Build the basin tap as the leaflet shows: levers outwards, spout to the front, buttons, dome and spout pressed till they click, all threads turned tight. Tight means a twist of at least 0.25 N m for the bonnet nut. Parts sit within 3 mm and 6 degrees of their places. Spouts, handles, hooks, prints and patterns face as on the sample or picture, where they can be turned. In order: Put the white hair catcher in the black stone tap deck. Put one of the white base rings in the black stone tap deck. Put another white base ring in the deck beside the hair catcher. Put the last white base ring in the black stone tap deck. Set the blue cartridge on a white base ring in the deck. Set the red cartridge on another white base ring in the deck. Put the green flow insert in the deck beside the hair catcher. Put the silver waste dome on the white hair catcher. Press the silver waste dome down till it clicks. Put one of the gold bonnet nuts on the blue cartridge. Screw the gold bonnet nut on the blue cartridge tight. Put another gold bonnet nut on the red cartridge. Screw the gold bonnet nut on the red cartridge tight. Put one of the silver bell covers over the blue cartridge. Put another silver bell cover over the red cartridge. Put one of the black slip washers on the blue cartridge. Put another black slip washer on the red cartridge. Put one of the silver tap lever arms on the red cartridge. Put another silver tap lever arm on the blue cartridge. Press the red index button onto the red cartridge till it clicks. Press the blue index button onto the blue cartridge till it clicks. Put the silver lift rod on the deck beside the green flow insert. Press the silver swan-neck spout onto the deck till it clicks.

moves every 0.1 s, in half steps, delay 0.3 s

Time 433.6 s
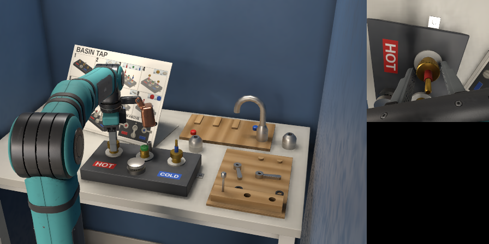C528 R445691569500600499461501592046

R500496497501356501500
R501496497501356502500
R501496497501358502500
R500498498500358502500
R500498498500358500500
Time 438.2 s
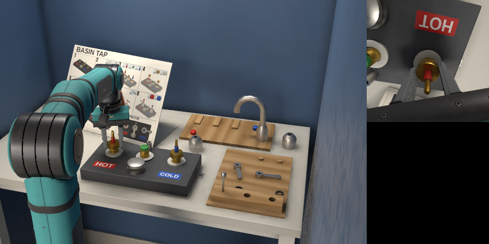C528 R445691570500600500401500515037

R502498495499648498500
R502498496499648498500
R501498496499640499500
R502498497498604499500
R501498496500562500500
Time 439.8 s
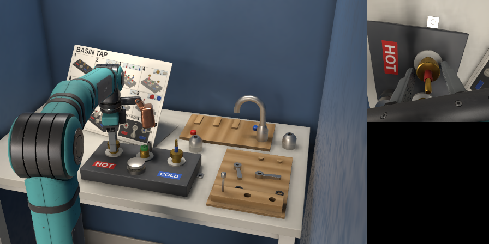C528 R446691569500600499493501600047

R500412498
R512406501502494500500
R534418508502486500500
R563446518500474500500
R592474528500464500500
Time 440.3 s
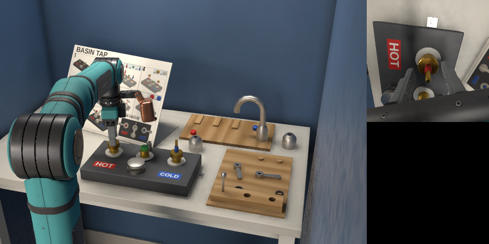C528 R446680569500600499493501600047

R611496534500456500516
R616508533500450500500
R614516532500448500500
R608518530500448500500
R604522531501448498500
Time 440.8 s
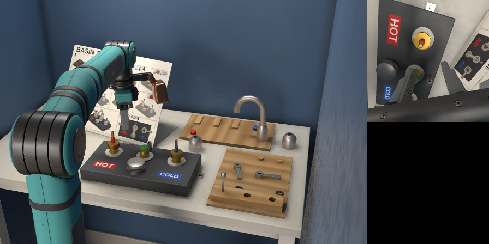C528 R462674575500600500470500595063

R601522529501448498500
R601524528501448498500
R602522530503448499500
R605526531503448500500
R611530533500448500500
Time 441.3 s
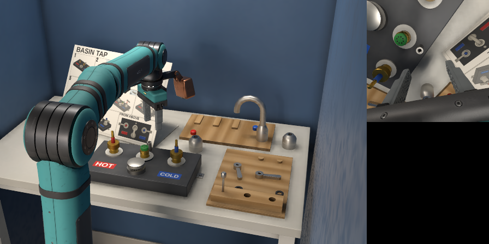C528 R483678581500600499438500579063

R608536532500452500500
R604540531500456500500
R586542524502466499500
R563540517502476499500
R537532509
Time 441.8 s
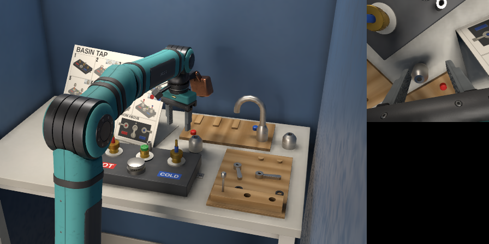C528 R502684587499600500417500556063

R518520504
hold
hold
R499498498500498500500
hold
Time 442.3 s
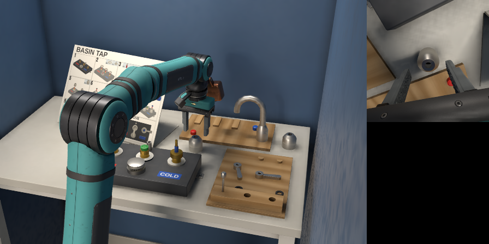C528 R512691590500600500410500544063

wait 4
R497496499
R496496500
hold
hold
hold
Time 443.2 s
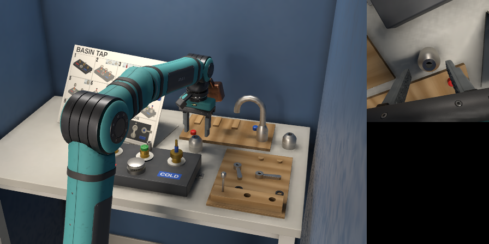C528 R512691590499600500410500544063

hold
R496514497
R496532497
R496550497
R497558499
R497552499
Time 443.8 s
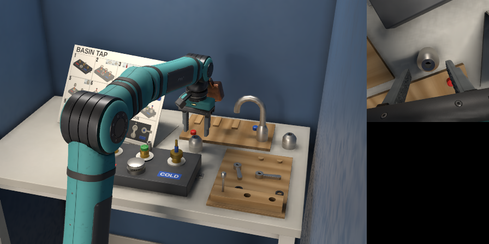C528 R512692590500600500410500544063

R499540498
R499522498
hold
hold
hold
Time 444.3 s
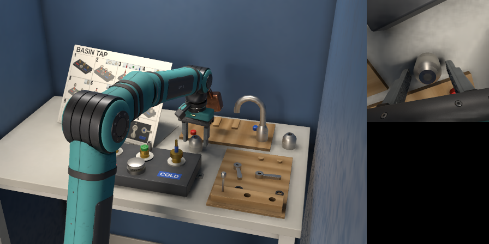C528 R512702590499600500410500544063

R499498498500500500460
R499498498500500500460
R499498498500500500460
R499498498500500500490
R499498498500500500490
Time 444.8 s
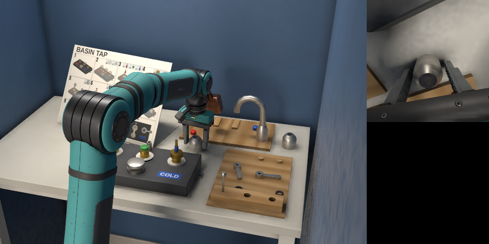C528 R512703590499600500410500544046

R499498498500500500490
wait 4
R497476495
R498454487
R501424464500496500500
R504406440500492500500
R502394417502488499500
R498392404500488500500
R486392399500486500500
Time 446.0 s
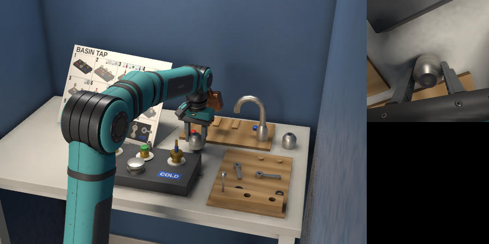C528 R512696588499600500410500543046

R471396400500486500500
R450402404500486500500
R434412410500486500500
R426434423498488501500
R426460436
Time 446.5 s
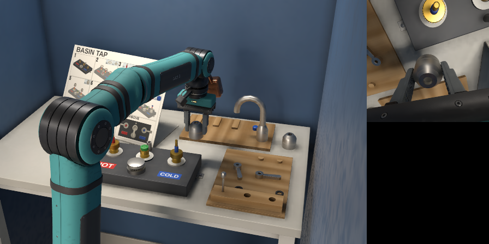C528 R509674568499600501406499534046

R442494456498494501500
R464518471
R481520485
R494514493
hold
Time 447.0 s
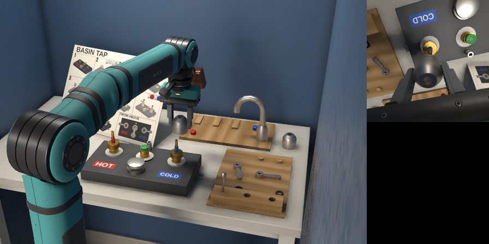C528 R497667556500600500404500528046

hold
hold
R498510499
R498522499
R499534498
R499540498
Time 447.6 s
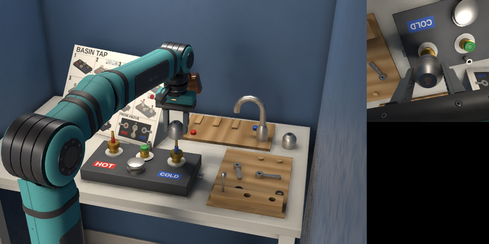C528 R496670555499600500404499528046

R500546500
R499554498
R499562498
R499562498
R499556498
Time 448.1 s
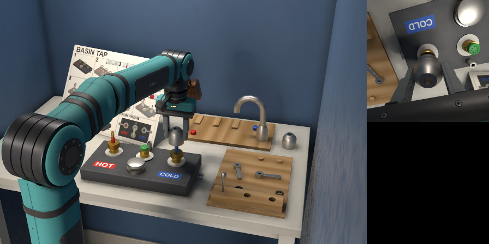C528 R496678555499600500404499528046

R498544499
R498534499
R498526499
R499518498
hold
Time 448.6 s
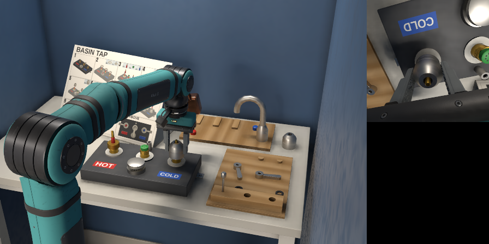C528 R496689555499600500404499528046

hold
hold
R499500498500500500510
hold
hold
hold
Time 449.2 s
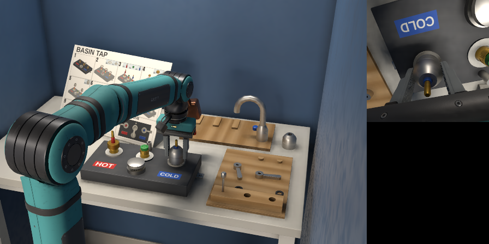C528 R496692555499600500404500528055

R499486498
R499466498
R499436498
R499404498
R506390498
R516388499
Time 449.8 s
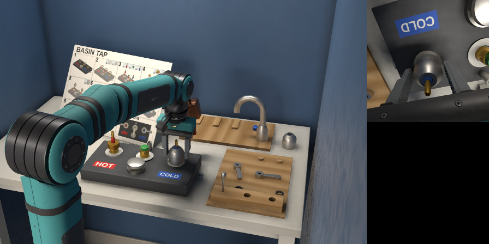C528 R496689555499600500404499528056

R542408494
R575432485
R604458470500500500507
R621480457
R628496453
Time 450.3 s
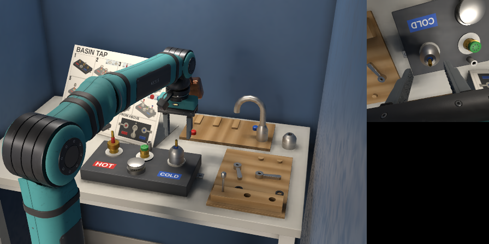C528 R501669555499600500404499528056

R633506458
R637516469
R640522481
R641526493
R639528506
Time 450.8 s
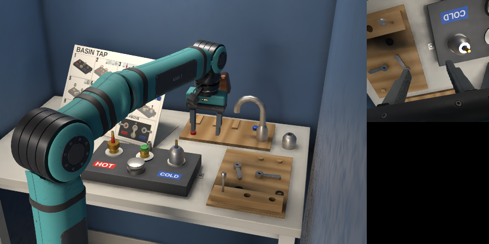C528 R523667548499600500404499528063

R637528521
R631530537
R624528554
R616528571
R606528586
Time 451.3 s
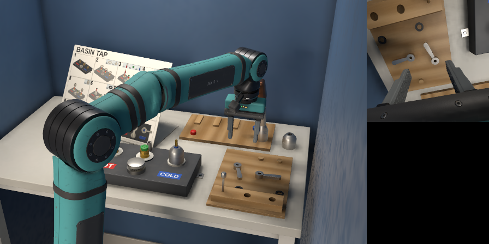C528 R550673548499600500404499528063

R598528597
R588528604
R576526607
R565526610501500498500
R558526615
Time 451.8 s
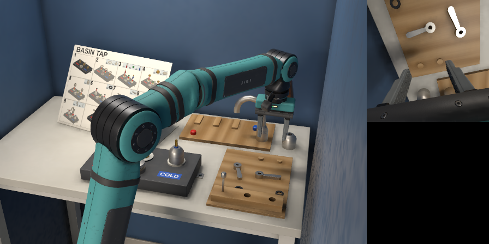C528 R573679563499600500404499528063

R554530609
R550532596
R544534573
R535534548
R522528527
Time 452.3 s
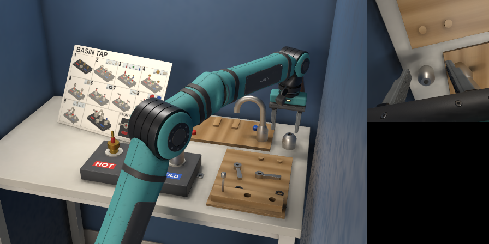C528 R587685587500600500404500528063

R512518511
hold
hold
hold
R498512499
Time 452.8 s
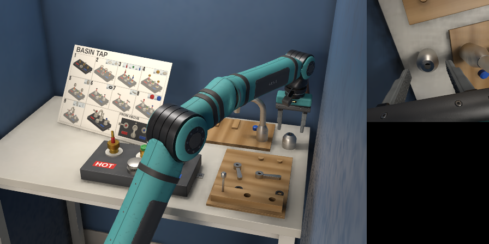C528 R592691593500600500404500528063

R498530499
R498548499
R498556499
R498550499
R498538499
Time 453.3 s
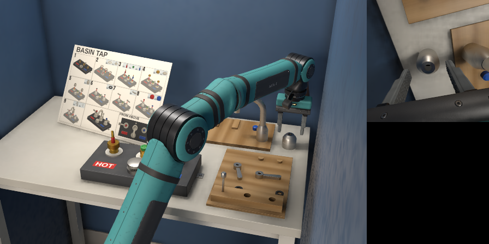C528 R592695593500600500404500528063

R498522499
hold
hold
hold
R498496499500500500460
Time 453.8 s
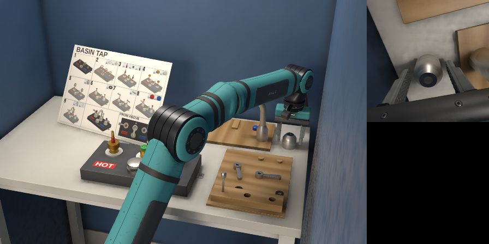C528 R592703593500600500404500528063

R498496501500500500460
R498496501500500500460
R498496501500500500490
R498496499500500500490
R498496499500500500490
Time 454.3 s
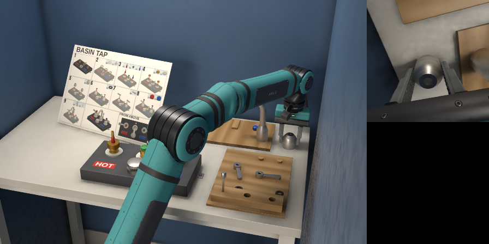C528 R592703594500600500404500528046

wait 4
R498474499
R498448499
R491412496
R481388491
R461378480
R440380465
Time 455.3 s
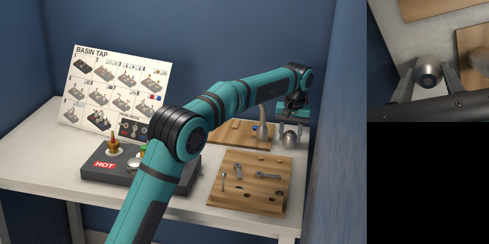C528 R592697594500600500404500528046

R417400445
R403418424
R395442409
R390458400
R383472405
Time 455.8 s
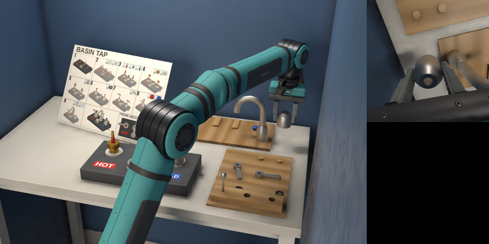C528 R581677587500600500404500528046

R376480409
R370484417
R365486422
R363486429
R359486436
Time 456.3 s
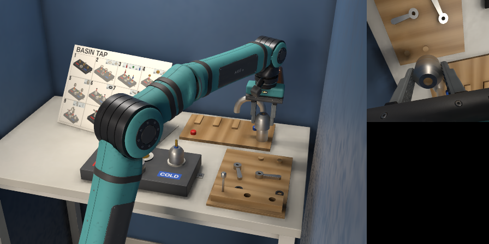C528 R558671569500600500404500528046

R355486446
R352486455
R350486464
R349486475
R348486485
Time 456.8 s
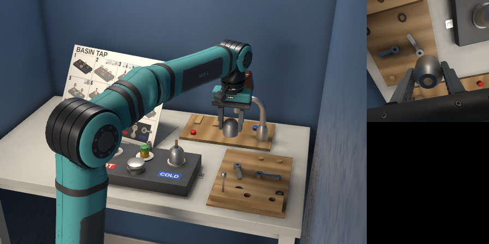C528 R531669557500600500404500528046

R347488496
R346486507
R346488515
R346486523
R351488530
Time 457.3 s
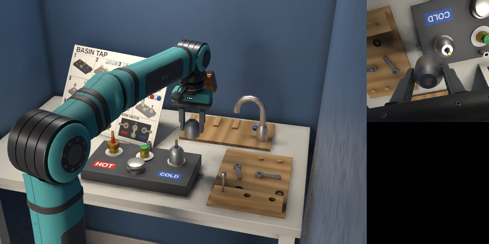C528 R502667554500600500404500528046

R357488539
R364490547
R366492555
R365496558
R373502549
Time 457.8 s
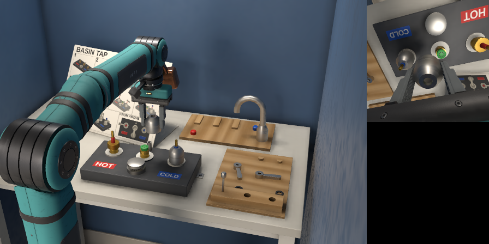C528 R473666560500600500404500528046

R384508539
R411516523
R437522514
R464518506
hold
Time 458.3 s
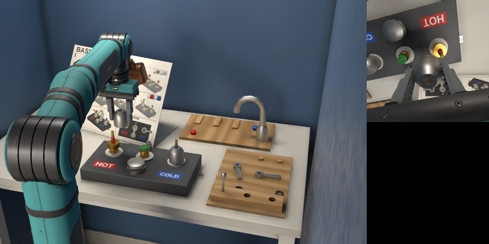C528 R449667569500600500404500528046

hold
R499498498
hold
hold
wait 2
R503496497
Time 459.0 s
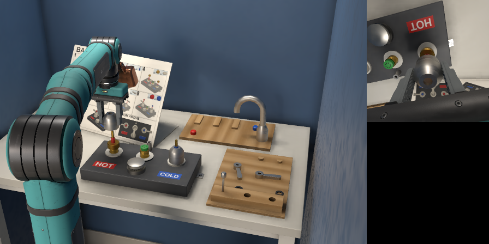C528 R445670570500600500404500528046

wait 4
R499510498
R499522498
R499534498
R499540498
R501548498
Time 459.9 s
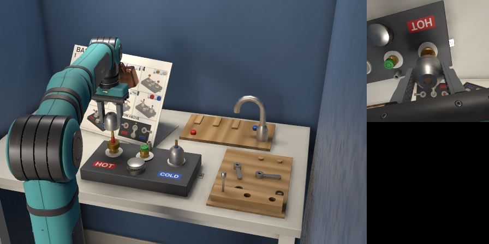C528 R445671570500600500404500528046

R501556498
R501562498
R499564498
R499554498
R499544498
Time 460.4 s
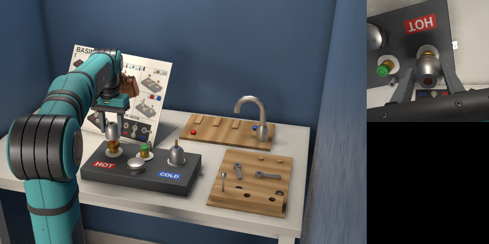C528 R445682570500600500404500528046

R501532496
R501526496
R501516498
R499508498
hold
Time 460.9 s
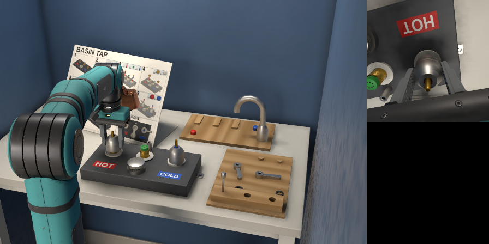C528 R445691569500600500404500528046

hold
R499500498500500500510
hold
hold
hold
R501488498
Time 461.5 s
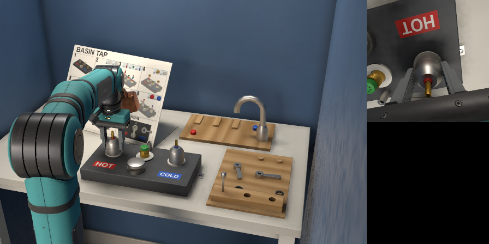C528 R445692569500600500404500528056

R501470498
R501440498
R499410498
R503392497
R510396493
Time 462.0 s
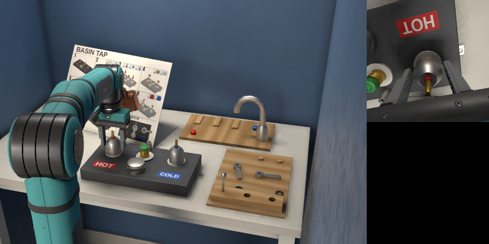C528 R445687569500600500404500528056

R530418481
R557448461
R583474443500500500484
R604494427
R612508420
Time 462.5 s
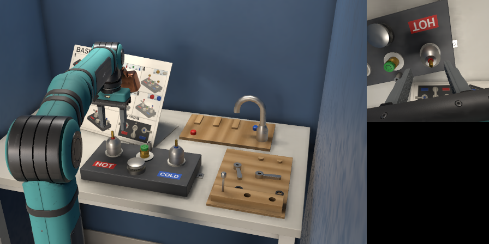C528 R449671568500600500404500528056

R617518421
R620524424
R623528427
R626528431
R627528434
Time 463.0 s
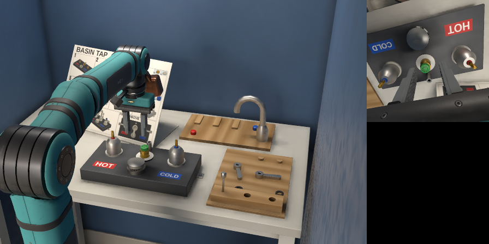C528 R470672553499600500404499528040

R630528440
R632530445
R636530451
R635530455
R636530461
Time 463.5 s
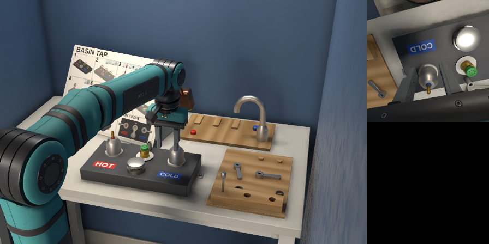C528 R495678541499600500404499528040

R638534465
R637538469
R634546474
R622554477
R603562481
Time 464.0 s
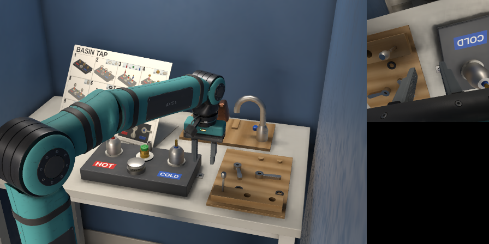C528 R521685534499600500404499528040

R577564484
R549558488
R525546493
R509528495
hold
